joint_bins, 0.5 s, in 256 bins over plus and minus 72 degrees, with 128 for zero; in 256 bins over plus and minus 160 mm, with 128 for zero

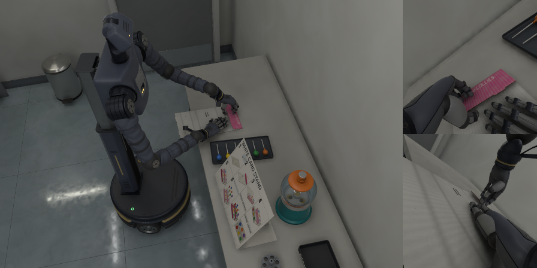R joints 14 14 -54 80 33 -20 -15, 454 67 713, 22 28 -93, 56 75 36, 30, tips 55 104 74, 27 143 97, 4 154 102, -18 144 98, -40 123 85. L joints 18 22 -36 94 2 -72 53, 543 168 783, -1 -5 -100, -97 -25 2, 35, tips 15 -23 124, 21 -70 125, 4 -76 125, -13 -69 122, -28 -72 110. Torso joints 752. Base. Camera 539 -1342 2453, -7 63 -78, 100 4 -6

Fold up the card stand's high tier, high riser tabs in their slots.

128 128 128 128 128 128 128 40 128 128 128 128 128 128 128 128 128 128 128 127 128 128 128 131 127 128 125 133 125 125 76 128 128 128 128 128 128 128 132 128 128 127 127 128 128 128 128 128 128 128
